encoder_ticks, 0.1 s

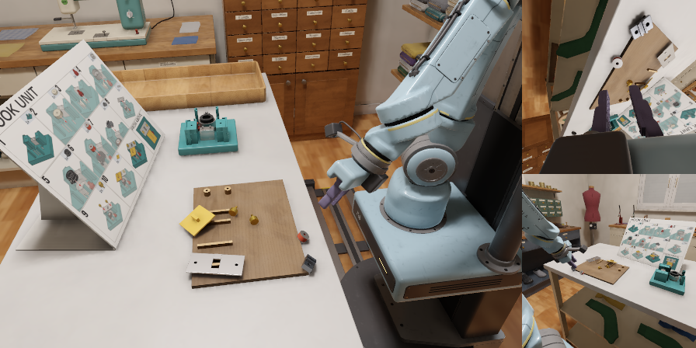R joints 16 -11 57 136 -37 34 -74, 345 194 84, 54 -4 -84, 66 64 40, 27. Torso joints 327. Camera 533 727 542, -8 -81 -59, -99 12 -3
2234,1921,2696,3595,1627,2439,1211,27,327

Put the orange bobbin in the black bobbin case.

2349,1970,2840,3610,1476,2413,1356,27,327
